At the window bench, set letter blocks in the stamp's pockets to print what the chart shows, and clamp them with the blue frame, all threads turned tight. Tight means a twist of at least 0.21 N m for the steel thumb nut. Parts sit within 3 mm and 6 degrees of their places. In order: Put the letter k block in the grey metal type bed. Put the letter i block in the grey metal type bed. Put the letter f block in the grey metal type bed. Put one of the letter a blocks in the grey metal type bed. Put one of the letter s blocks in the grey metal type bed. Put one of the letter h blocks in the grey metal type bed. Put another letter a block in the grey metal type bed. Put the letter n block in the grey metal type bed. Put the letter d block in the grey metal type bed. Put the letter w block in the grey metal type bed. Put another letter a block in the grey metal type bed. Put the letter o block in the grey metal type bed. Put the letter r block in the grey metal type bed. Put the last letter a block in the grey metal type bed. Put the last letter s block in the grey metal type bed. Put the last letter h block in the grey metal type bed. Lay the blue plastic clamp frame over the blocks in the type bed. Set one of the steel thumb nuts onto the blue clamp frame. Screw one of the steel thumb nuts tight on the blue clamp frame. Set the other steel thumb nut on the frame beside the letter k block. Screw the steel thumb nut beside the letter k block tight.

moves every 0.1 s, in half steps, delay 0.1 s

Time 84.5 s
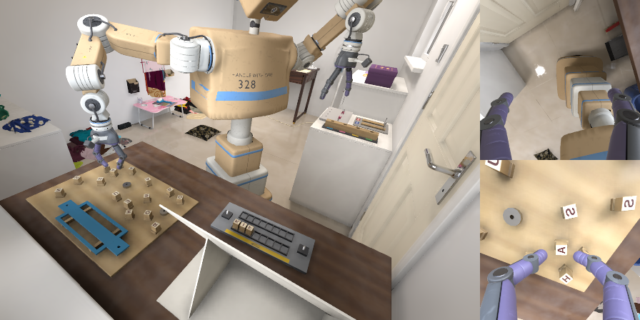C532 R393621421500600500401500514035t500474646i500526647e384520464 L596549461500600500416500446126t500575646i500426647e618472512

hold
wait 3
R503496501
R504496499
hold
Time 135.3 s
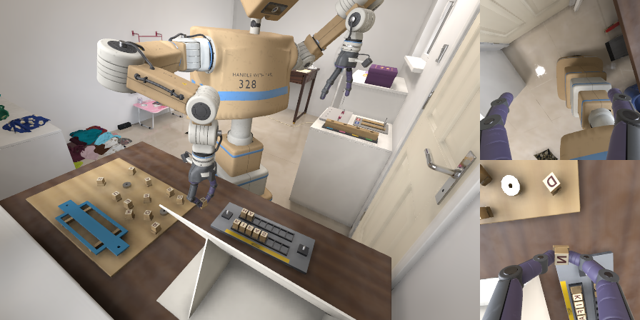C532 R489618377499600500563500578011t500488645i500515646e442526384 L596549461500600500416500446126t500575646i500426647e618472512

R630496492500480500500e636488490
R627496491499480498500e629492504
R616498493499480498500e618500514
R596500495499484498500
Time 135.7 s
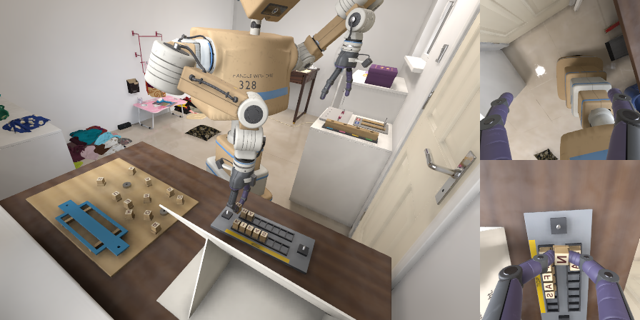C532 R512618375499600500553500585011t500488645i500515646e463524383 L596549461500600500416500446126t500575646i500426647e618472512

R568506497499488498500
R542506498
R517502500499496498500
R504500502499498498500
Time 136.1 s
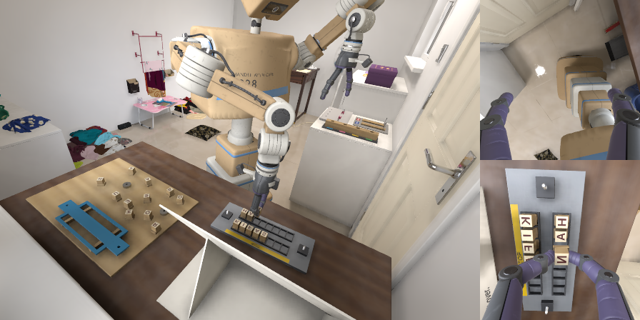C532 R526619374499600500546500589011t500488645i500515646e479525386 L596549461500600500416500446126t500575646i500426647e618472512

hold
hold
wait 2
R497496502
hold
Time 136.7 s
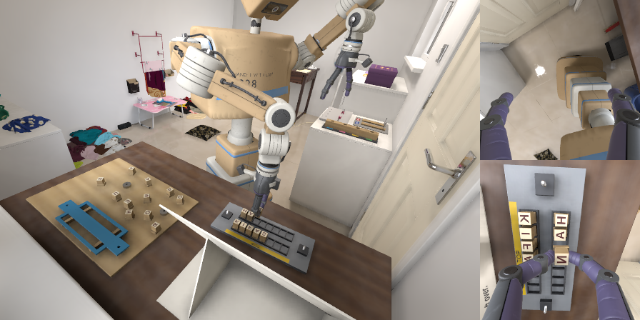C532 R526619374500600500546500589011t500488645i500515646e479526386 L596549461500600500416500446126t500575646i500426647e618472512

R497498502
R497498502
hold
hold
R498508501503502498500t500528483i500456470
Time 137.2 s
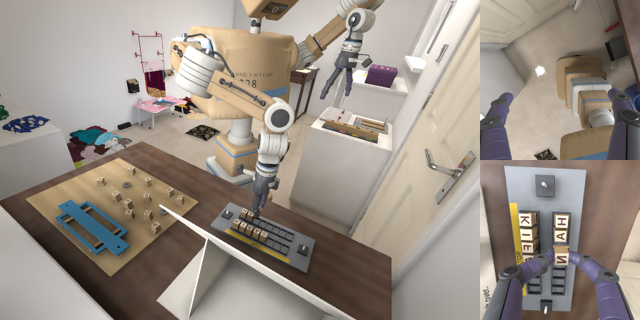C532 R525619374500600500546500589011t500488645i500515646e479526386 L596549461500600500416500446126t500575646i500426647e618472512

R496518498507504495500
R496524498505502494500
R496522501
R498516501
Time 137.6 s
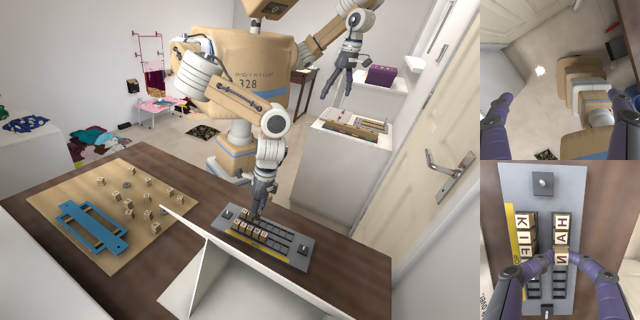C532 R525624373503600503547496588011t500488645i500515646e477529385 L596549461500600500416500446126t500575646i500426647e618472512

R499510503
R499508503
R499506503
R498504501
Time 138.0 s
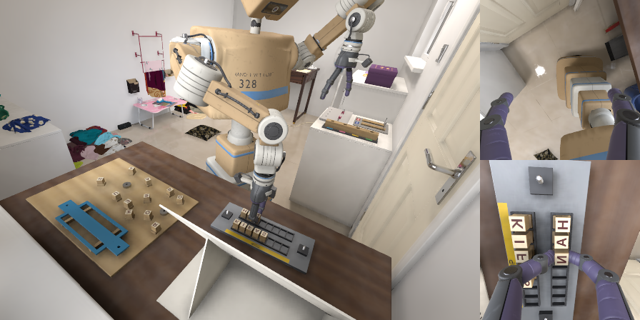C532 R525626374503600503547496588011t500488645i500515646e478530386 L596549461500600500416500446126t500575646i500426647e618472512

R498504501
hold
hold
hold
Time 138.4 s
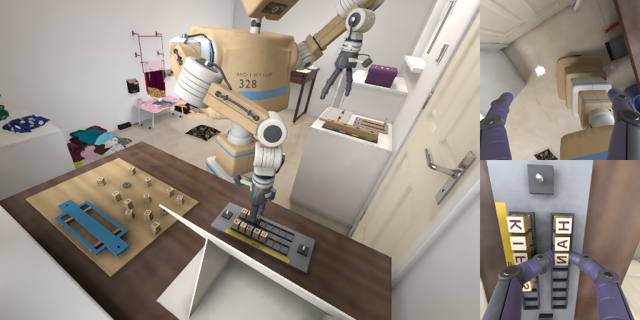C532 R525627373503600503547496588011t500488645i500515646e478531386 L596549461500600500416500446126t500575646i500426647e618472512

Rt500515493i500475488
Rt500501500i500499500
Rt500498500i500502500
Rt500496500i500504500
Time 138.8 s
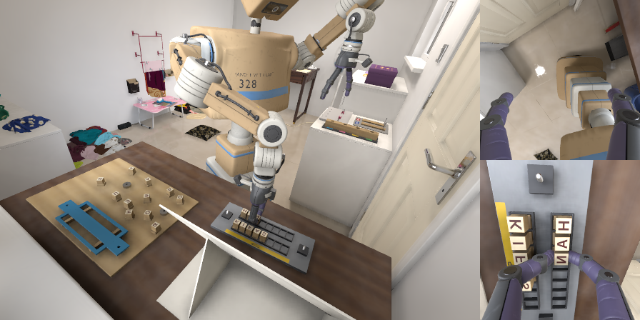C532 R525627373503600503547496588013t500487646i500516647e478531386 L596549461500600500416500446126t500575646i500426647e618472512

R498496501t500489500i500509500
R499494503t500487500i500512500
R499486503495502503500t500491500i500507500
R495478503492502506500
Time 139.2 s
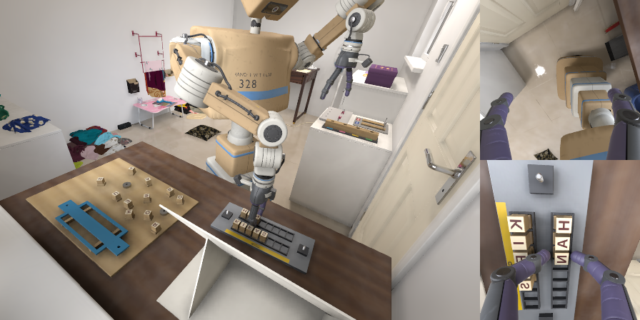C532 R525627373503600503547496588032t500476646i500525647e478531386 L596549461500600500416500446126t500575646i500426647e618472512

R486468507493506505500
R469464511498514501500
R444472517500528500500
R420486521500540500500
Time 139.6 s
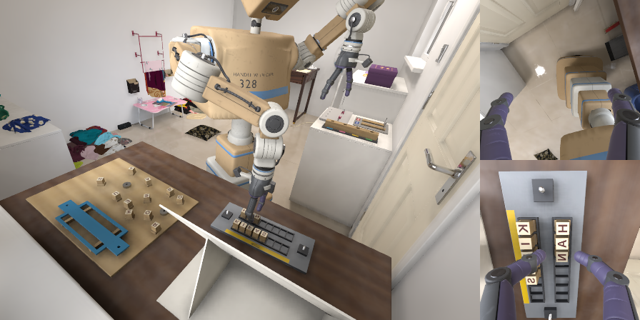C532 R521621375501600499554500584038t500472646i500527647e471527384 L596549461500600500416500446126t500575646i500426647e618472512

R395496528503550501500e403502486
R382498532503558501500e387498494
R372498536501562502500
R374496535501562502500
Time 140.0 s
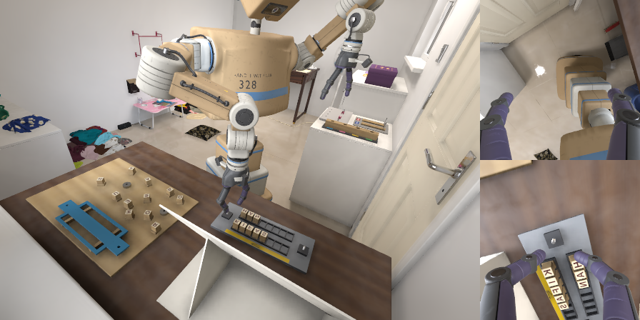C532 R503620380501600499578500563038t500472646i500527647e454527382 L596549461500600500416500446126t500575646i500426647e618472512

R371498535503562501500
R377498533503560501500
R389500532503556501500
R411502526501546502500
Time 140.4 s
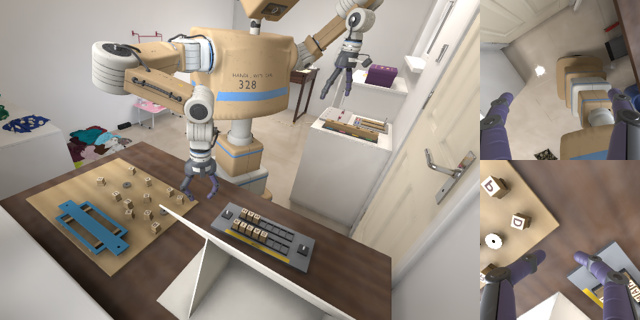C532 R477620387501600499597500524038t500472646i500527647e428528388 L596549461500600500416500446126t500575646i500426647e618472512

R436504519501532502500
R460504513501518502500
R482502505501510502500
hold
